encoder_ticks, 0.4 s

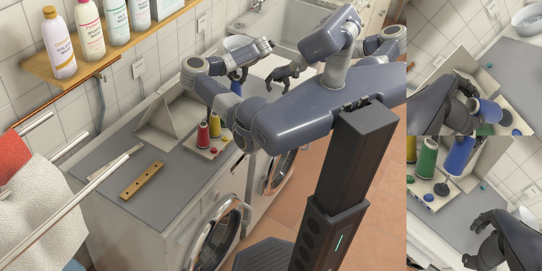R joints 59 96 -114 98 89 -28 5, 511 -219 112, 0 0 -100, 82 57 0, 48, tips 15 15 124, 24 78 125, 7 79 126, -9 40 66, -22 39 60. L joints 5 97 -94 82 60 -89 94, 543 -25 219, 1 0 -100, -96 -28 -1, 32, tips 15 -23 124, 24 -69 125, 7 -71 125, -10 -43 56, -22 -42 51. Torso joints 637. Base. Camera -605 739 1229, 63 -33 -70, -47 -88 0
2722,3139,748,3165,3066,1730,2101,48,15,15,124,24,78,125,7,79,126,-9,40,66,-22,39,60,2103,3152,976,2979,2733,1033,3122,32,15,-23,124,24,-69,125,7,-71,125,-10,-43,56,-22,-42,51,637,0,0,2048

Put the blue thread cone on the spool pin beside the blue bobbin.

2722,3139,748,3165,3066,1730,2102,49,15,15,124,24,79,125,7,80,126,-10,40,65,-21,39,60,2097,3143,976,2965,2739,1035,3109,18,16,-38,121,23,-63,124,6,-64,123,-11,-44,55,-22,-42,51,637,0,0,2048
